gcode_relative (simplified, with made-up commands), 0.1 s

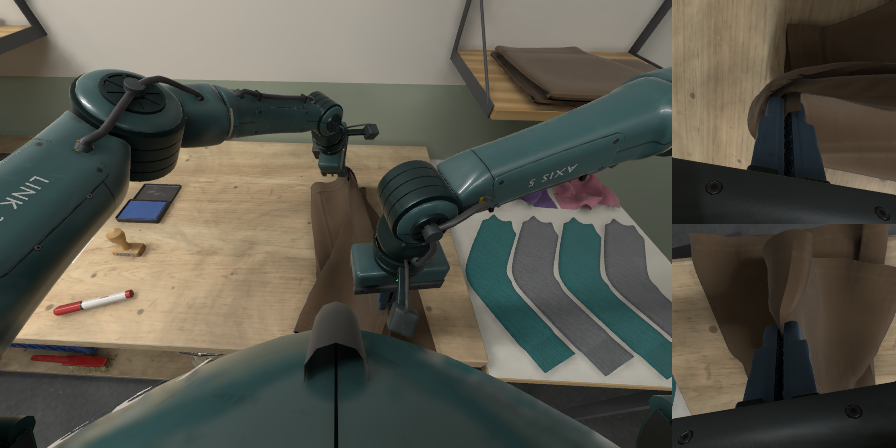R 291 -76 796, 0 -1 -100, -9 100 -1, 3. L 659 -14 753, 38 -19 -91, -90 14 -40, 3. Base. Head 0 49. Camera 107 0 1187, 65 0 -76, 0 -100 0

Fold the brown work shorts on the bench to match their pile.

T1 G91 G1 X0.7 Y8.2 Z9.5 A0.0 B-0.1 C-0.2 S0.0
T2 G91 G1 X-0.4 Y5.9 Z6.6 A1.1 B0.2 C-1.3 S0.0
